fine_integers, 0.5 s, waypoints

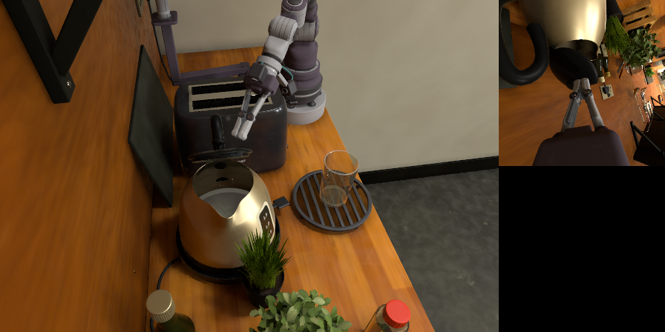R 388 -209 264, 63 -49 -60, 61 79 0, 0. Camera 859 -257 662, -69 9 -72, 14 99 -2
38784,-20896,26375,7231,21194,-3641,0

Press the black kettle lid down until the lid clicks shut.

43178,-20875,21783,7320,21647,-3413,46
